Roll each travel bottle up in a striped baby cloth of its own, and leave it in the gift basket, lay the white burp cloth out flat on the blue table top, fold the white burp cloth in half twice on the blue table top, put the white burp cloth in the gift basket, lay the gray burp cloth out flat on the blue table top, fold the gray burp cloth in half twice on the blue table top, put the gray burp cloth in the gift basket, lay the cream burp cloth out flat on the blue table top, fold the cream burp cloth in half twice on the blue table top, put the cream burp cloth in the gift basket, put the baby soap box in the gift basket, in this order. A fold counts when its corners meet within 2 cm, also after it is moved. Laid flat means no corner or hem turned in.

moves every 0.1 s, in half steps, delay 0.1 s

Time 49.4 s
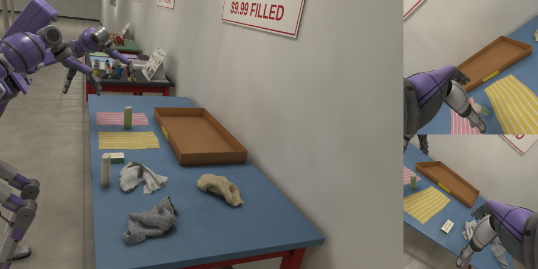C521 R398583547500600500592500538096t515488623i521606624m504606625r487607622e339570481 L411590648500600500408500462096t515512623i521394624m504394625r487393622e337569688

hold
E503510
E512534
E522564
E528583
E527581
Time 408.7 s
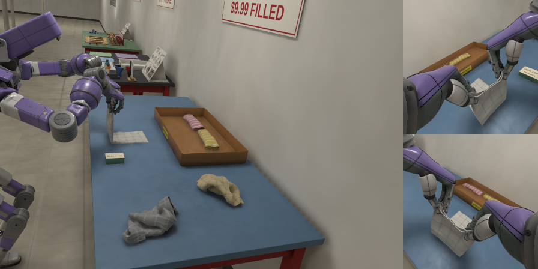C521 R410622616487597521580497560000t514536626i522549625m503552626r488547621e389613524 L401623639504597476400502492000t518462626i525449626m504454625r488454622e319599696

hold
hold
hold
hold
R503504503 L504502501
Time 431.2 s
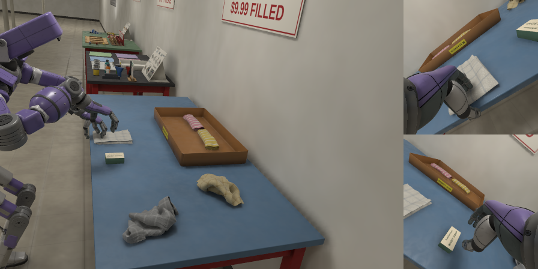C521 R416626562515599507590483541041t515519624i521575625m504575625r488575622e364604479 L384663621509600503407510464054t515487624i521419625m504418625r487419622e331620682

L476512491512500473500
L478514492510500472500
L479514492511500470500m500502501
L482514491510500472500i499500500m499502501
L484514492510500472500
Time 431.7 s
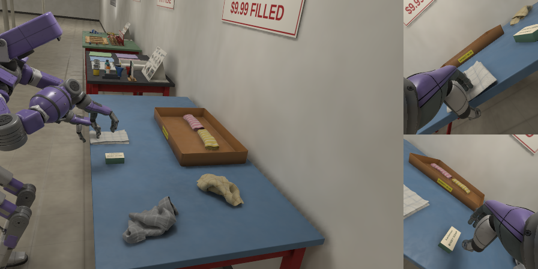C521 R416626562515599507590483541041t515519624i521575625m504575625r488575622e364604479 L380666619535593513413537467054t515487624i521419625m504417626r487419622e330627679

L485516494510500472500
L485516494511500470500m500504499
L487516495511500470500
L489516496511500470500
L491514497510500472500
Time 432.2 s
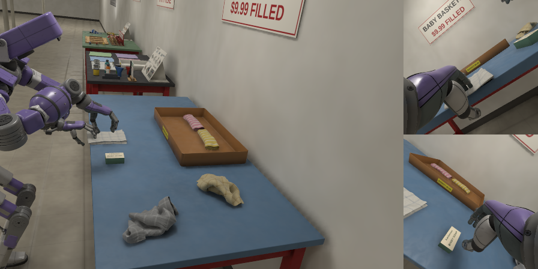C521 R416626562515599507590483541041t515519624i521575625m504575625r488575622e364604479 L378668618558578522427562472054t515487624i521418625m504418626r487419622e329634675

L491514495510500472500
L494514498510500474500i501500500
L496514499509500476500m501504499
L498512499510500480500i500501500
L500510500506500483500
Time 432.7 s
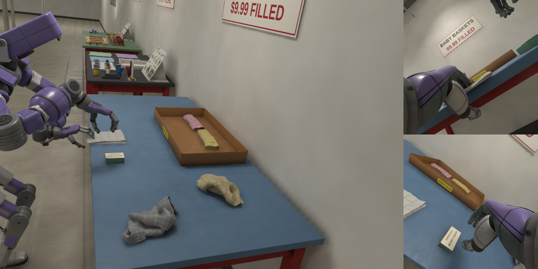C521 R416626562515599507590483541041t515519624i521575625m504575625r488575622e364604479 L377671618575559529444580479055t515487624i521417625m504418625r487419622e328639671

L500508500i500502500
Lm500505499
Li500503500
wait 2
L496504499m500506499
L494502498i500504500
L493502497
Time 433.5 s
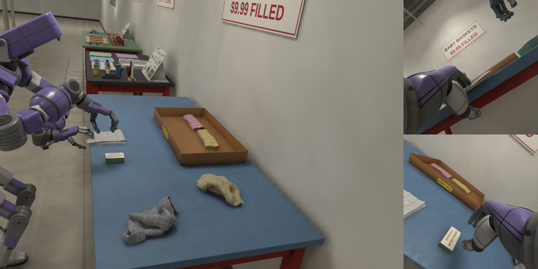C521 R416626562515599507590483541041t515519624i521575625m504575625r488575622e364604479 L377671618577557529447582479055t515487624i521418625m504418625r487418622e327641670

L491504497
L491504497502500501500i499504500m499506499
hold
L496502499
Li500504500
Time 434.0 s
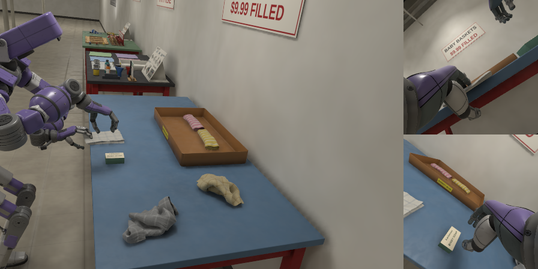C521 R416626562515599507590483541041t515519624i521575625m504575625r488575622e364604479 L375671617577557529447582480054t515487624i520418625m503419625r487418622e325643670

hold
Lm501505499
Lt500497500i500505500m501503500r500503500e488508504
L502500501t500495500m501500500r500505500
L502496501t500495500r500505500e485508505
L504494501t500496500i501500500r500505500e486506508
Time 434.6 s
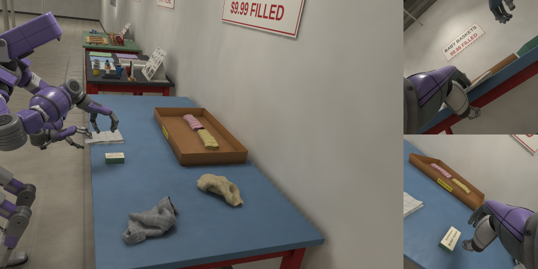C521 R416626562515599507590483541041t515519624i521575625m504575625r488575622e364604479 L375670617577557530447582480049t515484624i521420626m504419625r487422622e323644671

L506492502t500496500i500498500r500505500e486504508
L506488502t500496500i500498500r500505500e489504507
L506488502t500496500r500506500e489504507
L506490502t500497500r500506500e489504507
L506488502t500497500r500506500e489504507
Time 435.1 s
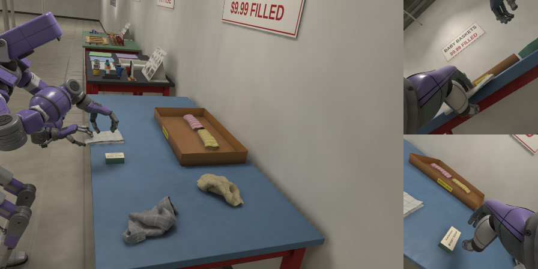C521 R416626562515599507590483541041t515519624i521575625m504575625r488575622e364604479 L377668618576557529446582480044t515478624i521419626m504419625r487431622e320645672

L504488501t500497500r500506500e488504504
L504490501t500497500r500506500e488504504
L504490501t500497500r500506500e488504504
L506490502t500497500r500506500e490506505
L506490502t499496500r500506500e490506505
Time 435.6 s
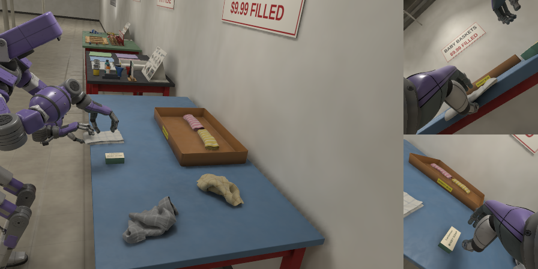C521 R416626562515599507590483541041t515519624i521575625m504575625r488575622e364604478 L378665618576557529446582480040t516474624i521419626m504419625r487440622e317646673

L504492501r500506500e489506502
L502492501t500496500r500506500e489506502
L502494501t500496500r500506500e489506502
L502496501r500506499e491504501
Lt500496500r500505499e497500501
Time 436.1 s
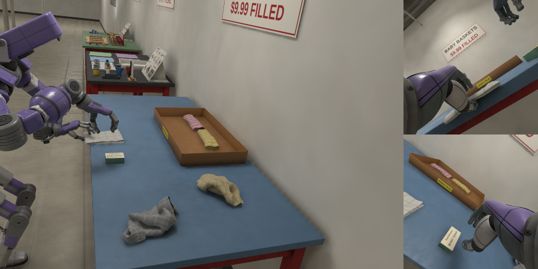C521 R416626562515599507590483541041t515519624i521575625m504575625r488575622e364604479 L379663618576557529446582480034t515469624i521419626m504419625r487449622e315648673

Lt500496500
Lt500496500
Lt500496500
Lt500496500
Lt500495500
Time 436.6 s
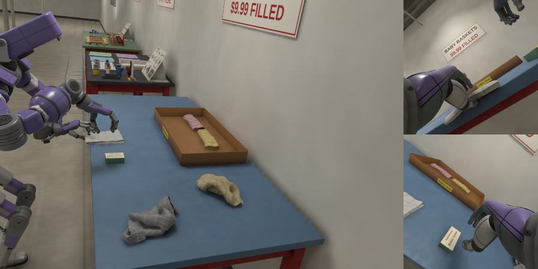C521 R416626562515599507590483541041t515519624i521575625m504575625r488575622e364604478 L379663618576557529446582480029t515464625i521419626m504419625r487453621e315648673

Lt500499500r500498501
Lt501493497i500505499m500502500r500472500
Lt501491497i500506499m500504500r500474500
Lr501481499
Li500502500
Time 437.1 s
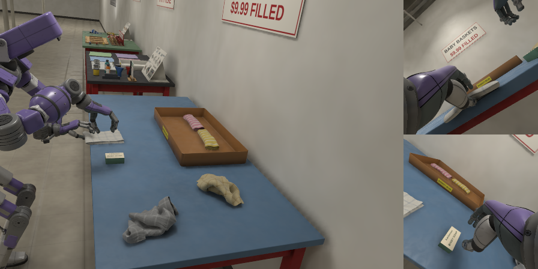C521 R416626562515599507590483541041t515519624i521575625m504575625r488575622e364604478 L378663618576558529446582480023t515461624i521424625m504422625r487429622e315648673

hold
Li500501500
Lr500501500
L500500500500500500500
hold
Lm500501500
Lt500497499i500501500
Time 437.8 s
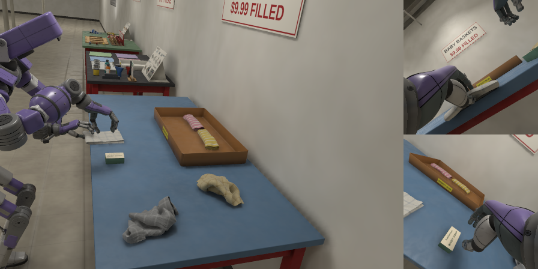C521 R416626562515599507590483541041t515519624i521575625m504575625r488575622e364604479 L378663618576558529446582480014t516454622i521426625m504424625r488427621e314648673

Lt500497499i500502500
Lt500496499i500502500m500501500
Lt500496499i500503500m500502500
Lt499505503i500503501m500504501r500505500
Lt499504503i500503501m500504501
Lt499502502i500504500m500505500r500505500
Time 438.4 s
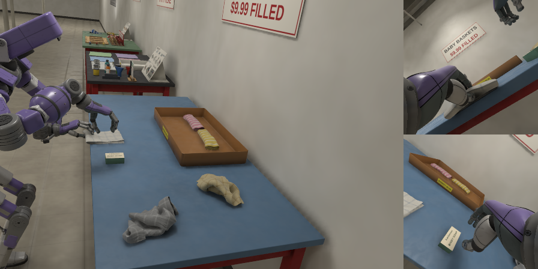C521 R416626562515599507590483541041t515519624i521575625m504575625r488575622e364604478 L378663618576558529446582480010t515453623i521429625m504427626r488430621e314648673

Li500506500m500506500r500505500
Lt500498500i500506500m500506500r500505500
Li500505500m500505500r500505500
Li500506500m500506500r500505500
Li500506500m500506500r500505500
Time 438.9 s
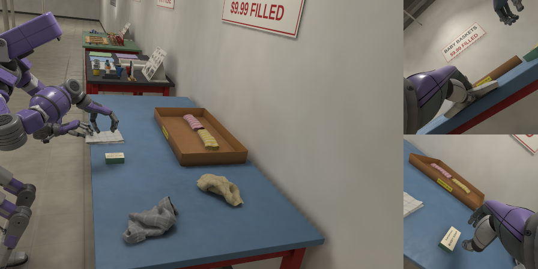C521 R416626562515599507590483541041t515519624i521575625m504575625r488575622e364604478 L378663618576558529446582480002t515454625i521437626m504436626r488439621e314648673

Li500507500m500506500r500505500
Li500508499m500507499r500505500
Li500509499m500507499r500505500
Li500508499m500507499r500505500
Li500504499m500507499r500505500
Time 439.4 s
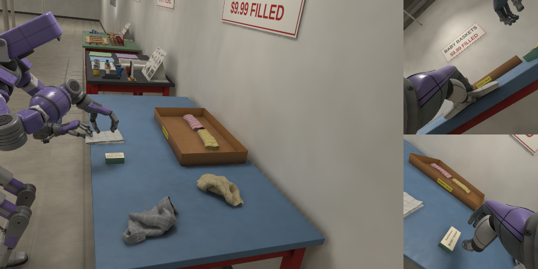C521 R416626562515599507590483541041t515519624i521575625m504575625r488575622e364604478 L378663618576558529446582480001t515457626i521442627m504442627r488446622e314648673

L500502500m500508499r500505500
Lt501489497i499510497m500504498r500505500
Lt501482494i499515495m500506496
Lt502476491i499517494m500507495
hold
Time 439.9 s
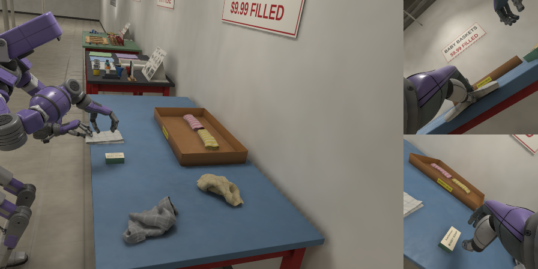C521 R416626562515599507590483541041t515519624i521575625m504575625r488575622e364604478 L378663618576558529446582480000t515457626i521442627m504443626r487451622e314648673

Li498517494
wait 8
L500494500499500502500
L502488501499500504500e490504503
L504478501497500507500e484508503
L505470504497500509500e482508502
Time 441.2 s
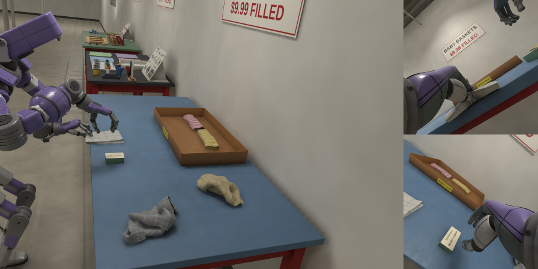C521 R416626562515599507590483541041t515519624i521575625m504575625r488575622e364604478 L379661618575559529444580479000t515457626i521443627m503443626r487452622e313649673

L509462505495500513500e487506501
L512458507493502514500e492504499
L514456507492502516500e499504497
L518458509493502519500e512496496
L522460510492502522500e527484497
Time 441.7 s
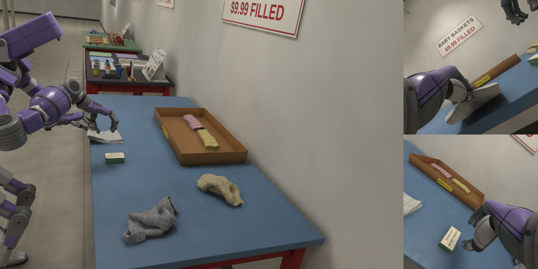C521 R416626562515599507590483541041t515519624i521575625m504575625r488575622e364604479 L381652620567571524434571475000t515457626i521443627m503443626r487452622e312649673

L524462511492500522500
L526462512492500522500
L527464512491502524500
L529464513491502524500
L529464513494502523500
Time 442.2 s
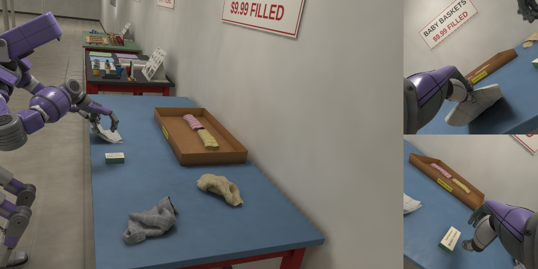C521 R416626562515599507590483541041t515519624i521575625m504575625r488575622e364604479 L387642623550585517420553471000t515457626i521443627m503443626r487452622e321644673

L527464512494502523500e539466499
L527466512492504521500e537458505
L527466512493504519500e535460504
L527466514493502519500e533466497
L525464514495502519500
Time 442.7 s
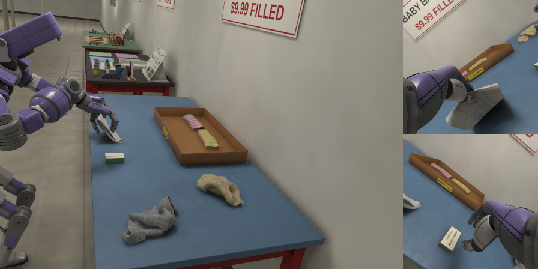C521 R416626562515599507590483541041t515519624i521575625m504575625r488575622e364604479 L394634626533594511411534471000t515457626i521443627m503443626r487452622e331635673

L527464514494504521500
L527466512493504519500
L527468512494502517500e527456502
L527466512496504518500e526442510
L525464514496504516500e523436513
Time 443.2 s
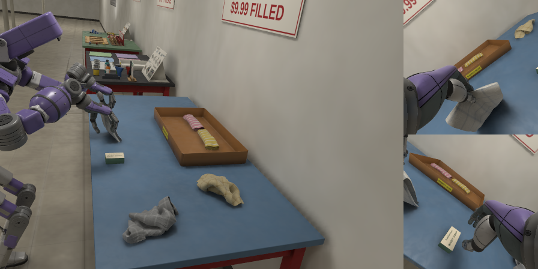C521 R416626562515599507590483541041t515519624i521575625m504575625r488575622e364604479 L400625629516599505405516472000t515457626i521442627m503443626r487452622e338624672

L523462513495504513500e517440513
L521462512496504511500e514440514
L517462511497506509500e510442514
L515462510497506507500e506444513
L513458511498508506500e504442512
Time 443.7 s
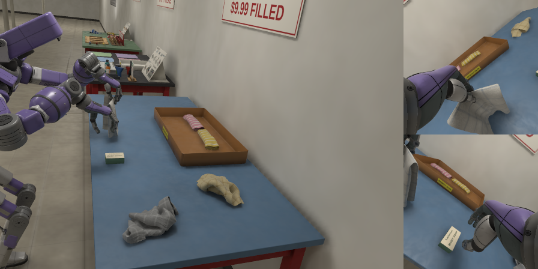C521 R416626562515599507590483541041t515519624i521575625m504575625r488575622e364604479 L405615632504600501403504476000t515457626i521442627m503443626r487452622e342608676

L512460509500510506500e499446515
L508462507500510504500e498448512
L506466507499508502500e496454511
L504476506497506501500e498472506
L503484503499504502500e499486502
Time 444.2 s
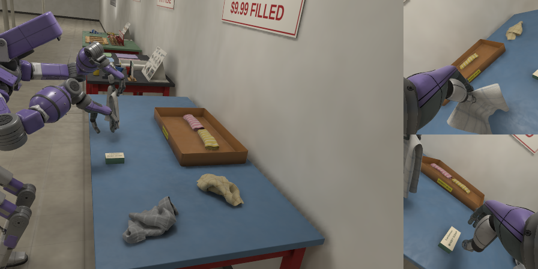C521 R416626562515599507590483541041t515519624i521575625m504575625r488575622e364604479 L408605634500600500401500483000t515457626i521442627m503443626r487452622e341596679

L502490501500504500500
hold
hold
hold
hold
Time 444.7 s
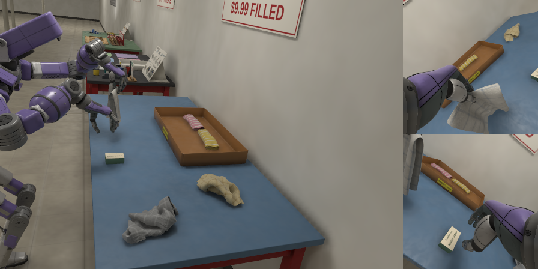C521 R416626562515599507590483541041t515519624i521575625m504575625r488575622e364604479 L408604634500600500401500486000t515457626i521442627m503443626r487452622e341595679

hold
hold
hold
hold
L499500504500502500500
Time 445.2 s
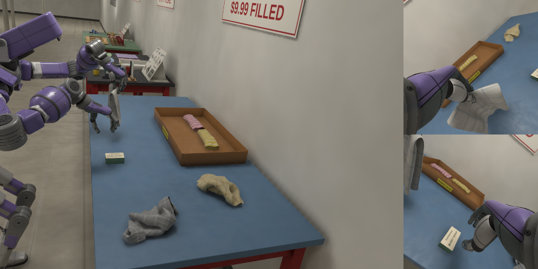C521 R416626562515599507590483541041t515519624i521575625m504575625r488575622e364604479 L408604634500600500401500486000t515457626i521442627m503443626r487452622e341595679

L498498510500506500500
L496496518500510500500
L496494522500514500500
L494492528500518500500
L493490530500520500500
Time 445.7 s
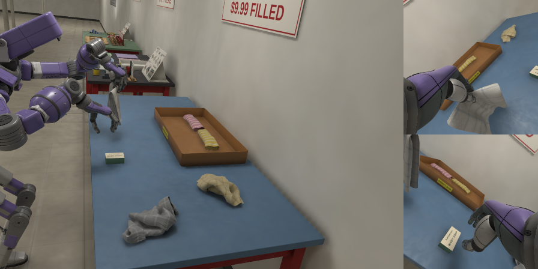C521 R416626562515599507590483541041t515519624i521575625m504575625r488575622e364604479 L407603638500600500400500494000t515457626i521442627m503443626r487452622e338596682

L493492531500520500500
L494490532500520500500
L494492532500520500500
L493490531500522500500
L493492531500522500500
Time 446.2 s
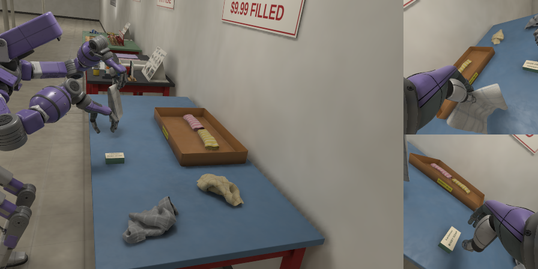C521 R416626562515599507590483541041t515519624i521575625m504575625r488575622e364604478 L405601646500600500401500513000t514457625i521442627m503443626r487452622e333597687

L492490533500520500500
L494492532500520500500
L494492532500520500500
L494492532500522500500
L493492531500520500500
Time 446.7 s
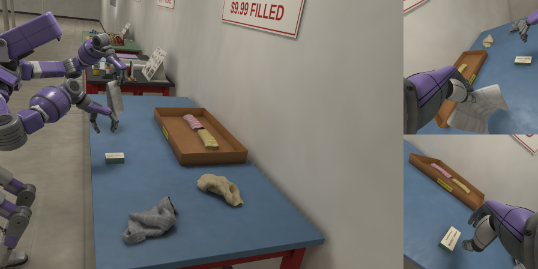C521 R416626562515599507590483541041t515519624i521575625m504575625r488575622e364604478 L404598655500600500405500532000t514457625i521443627m503443626r487452622e330597690

L492492527500518500500
L493492525499516502500
L497494518500512500500
L500496513500508500500
hold
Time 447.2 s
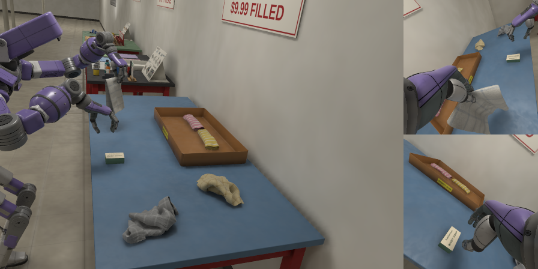C521 R416626562515599507590483541041t515519624i521575625m504575625r488575622e364604479 L402596661500600500411500545000t514457625i521443627m503443626r487452622e328596691

hold
hold
B502500500
B509502500
B520504500
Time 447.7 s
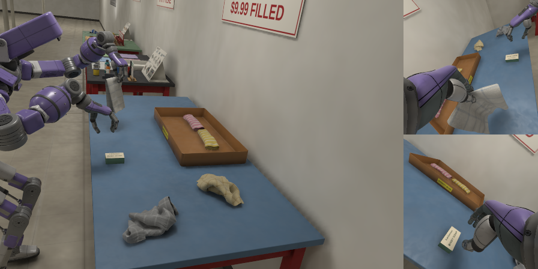C521 R417626562516598507590483541041t515519624i521575625m504575625r488575622e366604479 L403596662500600500411500546000t514457625i521443627m503443626r487452622e330596691

L503502503 B533505500
B543507500
B551508499
L502502501500502500500 B558510499
B564511499
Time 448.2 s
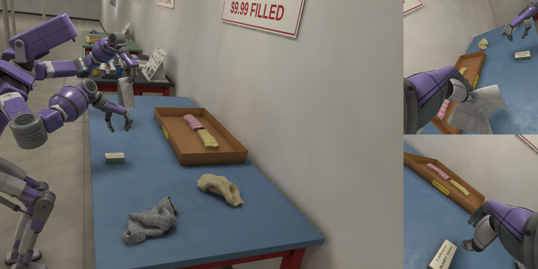C521 R437626573516598507590483541041t515519624i521575625m504575625r488575622e385604490 L423596673500600500411500546000t514457625i521443627m503443626r487452622e350596703

B567511500
B568511500
B565510500
B562510499
B556509499
